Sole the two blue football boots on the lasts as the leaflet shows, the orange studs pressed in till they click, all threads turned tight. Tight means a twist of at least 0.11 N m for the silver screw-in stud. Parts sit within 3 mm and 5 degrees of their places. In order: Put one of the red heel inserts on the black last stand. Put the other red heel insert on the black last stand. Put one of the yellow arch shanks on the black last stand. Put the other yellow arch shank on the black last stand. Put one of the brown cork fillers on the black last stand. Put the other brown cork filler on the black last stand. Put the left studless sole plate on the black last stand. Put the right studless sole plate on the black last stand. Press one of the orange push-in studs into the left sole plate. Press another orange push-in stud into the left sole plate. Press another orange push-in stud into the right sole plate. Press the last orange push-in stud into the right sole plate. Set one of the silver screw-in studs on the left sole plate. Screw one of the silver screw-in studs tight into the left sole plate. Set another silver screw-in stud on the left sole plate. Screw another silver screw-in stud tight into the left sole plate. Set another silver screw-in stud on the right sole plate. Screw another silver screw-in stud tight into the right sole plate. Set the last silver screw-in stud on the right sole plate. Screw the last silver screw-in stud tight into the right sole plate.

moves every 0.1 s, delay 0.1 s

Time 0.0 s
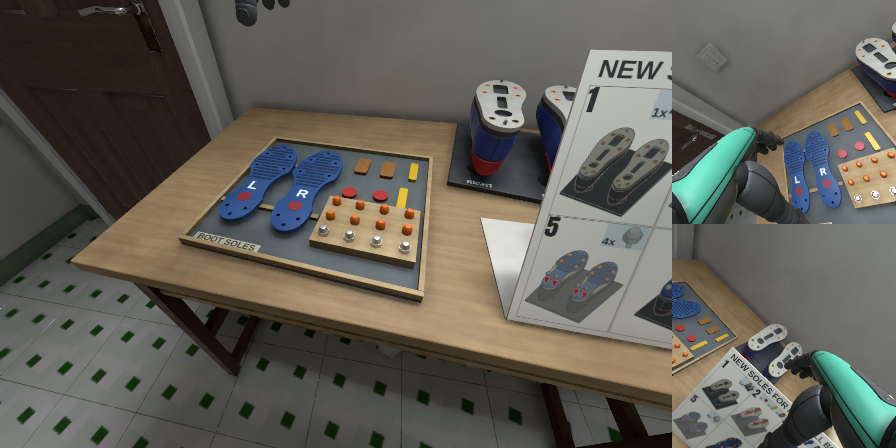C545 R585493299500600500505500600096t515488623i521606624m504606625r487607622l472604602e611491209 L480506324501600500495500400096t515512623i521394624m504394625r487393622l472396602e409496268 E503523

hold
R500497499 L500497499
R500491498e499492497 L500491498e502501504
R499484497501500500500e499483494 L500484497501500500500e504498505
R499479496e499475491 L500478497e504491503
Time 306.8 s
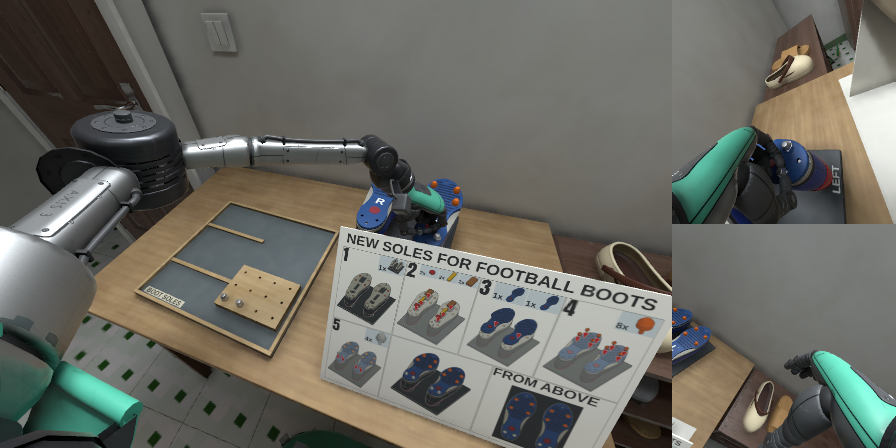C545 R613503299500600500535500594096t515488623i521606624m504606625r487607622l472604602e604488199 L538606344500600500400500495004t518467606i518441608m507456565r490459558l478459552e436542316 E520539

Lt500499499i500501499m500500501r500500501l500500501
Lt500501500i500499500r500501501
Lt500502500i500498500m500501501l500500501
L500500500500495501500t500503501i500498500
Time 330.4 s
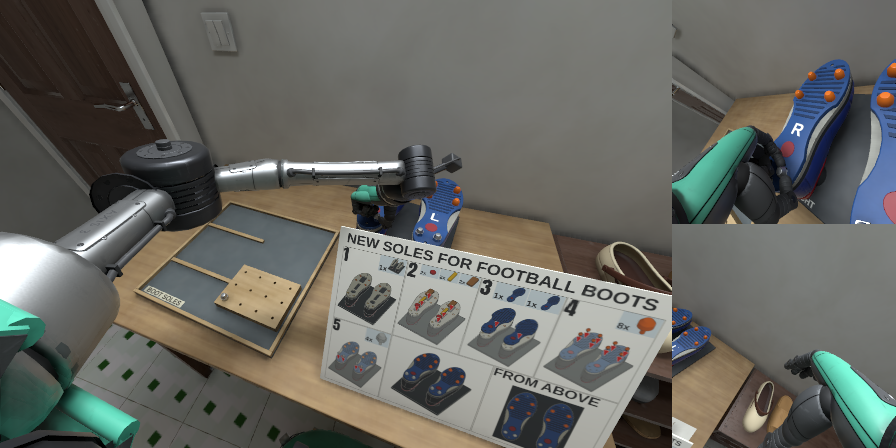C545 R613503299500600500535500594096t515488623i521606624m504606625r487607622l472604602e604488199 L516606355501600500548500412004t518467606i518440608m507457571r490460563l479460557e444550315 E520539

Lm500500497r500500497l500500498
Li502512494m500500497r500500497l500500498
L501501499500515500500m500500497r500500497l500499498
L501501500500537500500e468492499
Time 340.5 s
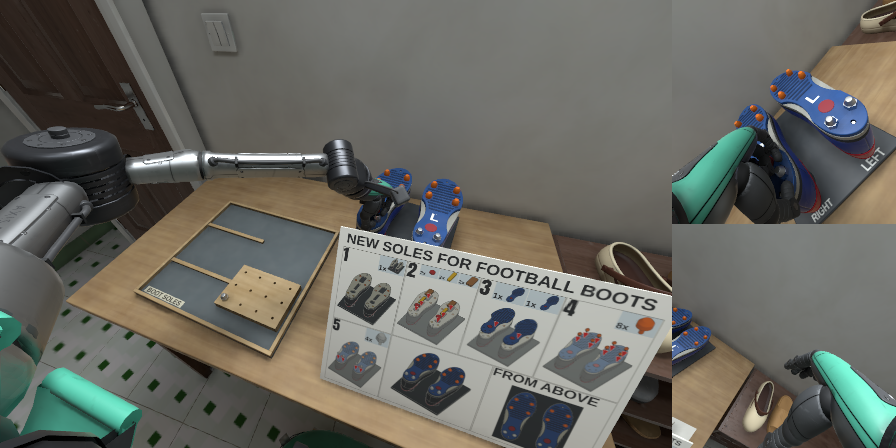C545 R613503299500600500535500594096t515488623i521606624m504606625r487607622l472604602e604488199 L516606355501600499444500417015t517474606i517430607m506457573r491460563l479461559e420543312 E520539

L500499500500445501500r500500502e542507509
L500499500500444501500
L500500499500452501500t500496500i501504500
L500500498499470502500i501505500
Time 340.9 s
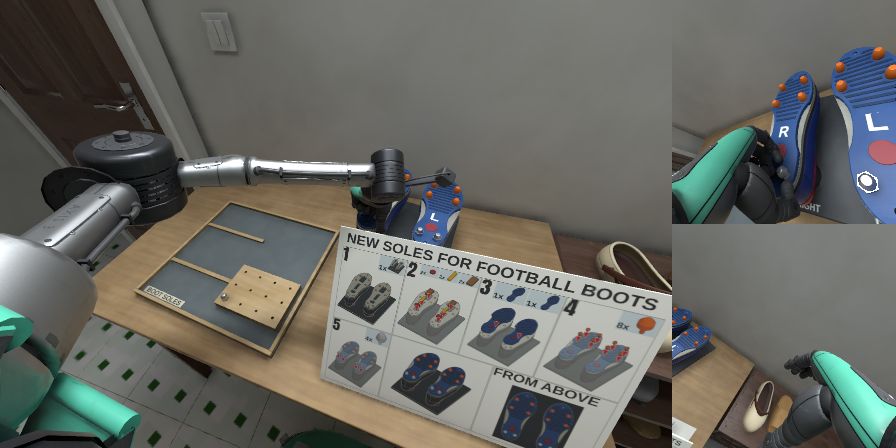C545 R613503299500600500535500594096t515488623i521606624m504606625r487607622l472604602e604488199 L516606355502600500520500402014t517473606i517432608m506457574r491460565l478461560e436547315 E520539

L500500498499486502500i501505500
Lt500498500i500505500
L499500500500499500500t500498500i500505500
Lt500498500i500505500
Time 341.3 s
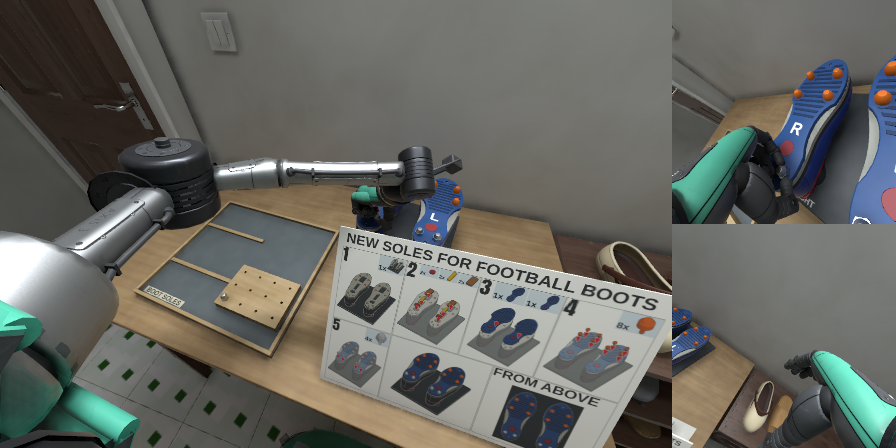C545 R613503299500600500535500594096t515488623i521606624m504606625r487607622l472604602e604488199 L516606354501600500547500412007t518469606i518438608m506457574r491460565l478461560e444549315 E520539

L500500500500510500500t500497500i500500499e491496500
L500500500500531500500t500500499i500501499
L500500500500548500500t500498498i501505497m500500499l500500499e458490497
L500500500500555500500t501494497i502510496m500500497r499500497l501500497
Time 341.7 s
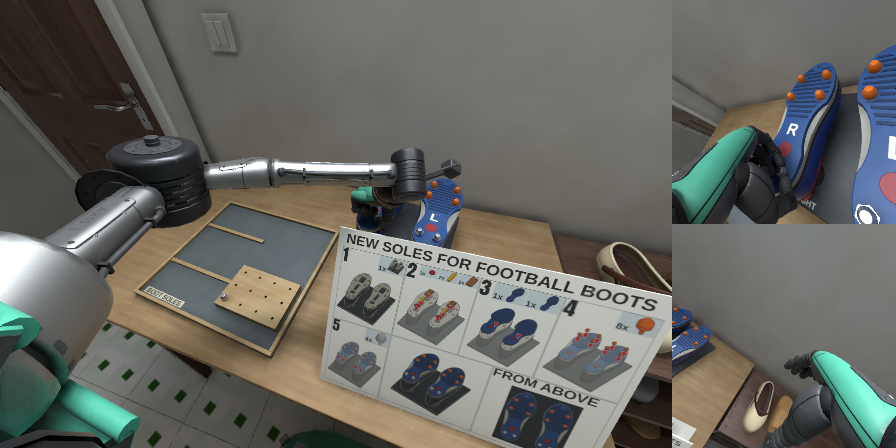C545 R613503299500600500535500594096t515488623i521606624m504606625r487607622l472604602e604488199 L516606355501600500528500404005t518468606i518439608m506457574r491459565l478461560e438548315 E520539

L500500499500555499500t501491496i502512494
L500500499500554499500m500500497e465492492
L500500499500552499500t501490496i502512494m500500497r500500497l501499497
L500500499500546499500m500500497e486490496
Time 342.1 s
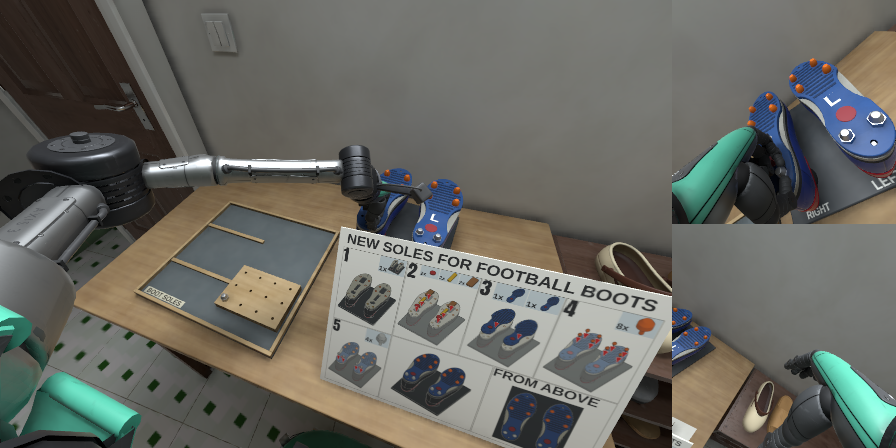C545 R613503299500600500535500594096t515488623i521606624m504606625r487607622l472604602e604488199 L516606355500600500451500413004t517467606i518440608m506457571r490460563l479461557e422544312 E520539

L500500499500541499500m500500497r500500497
L500500499500540499500m500500497r500499497l500500498
L500500500500539500500
L500500500500539500500m500500497r500499497l500500498
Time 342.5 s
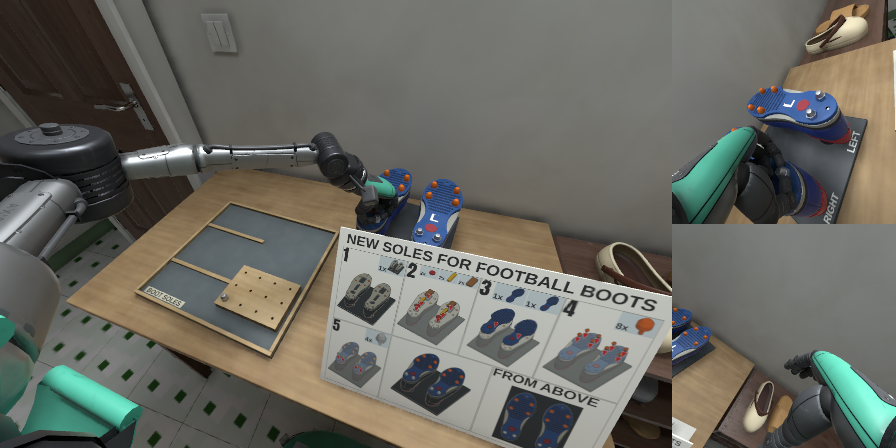C545 R613503299500600500535500594096t515488623i521606624m504606625r487607622l472604602e604489199 L517606355500600500408500460003t517467606i518440608m507457567r490459560l479460554e419542311 E520539

L500500499500531499500
L500500499500520498500t501491496i502511495m500500498
L500500499500509499500t501496498i501505498m500499500r500499500
Lt500501500i500500499m500500502r500500501l500500501
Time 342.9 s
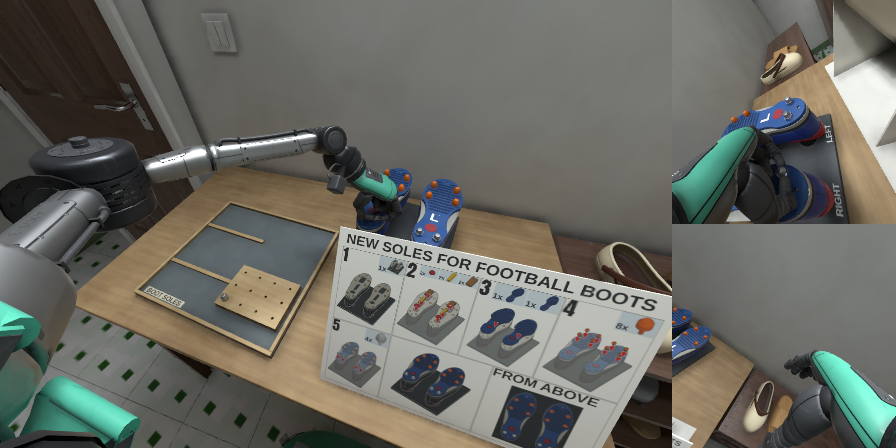C545 R613503299500600500535500594096t515488623i521606624m504606625r487607622l472604602e604488199 L517606355501600501400501504004t517467606i518441608m507457565r490459557l479460552e423547312 E520539

Li500499500m500500502
Lt500502500i500498499
L500500500499489500500t500503500i500498500
L499500500500472501500t500504501i499496500
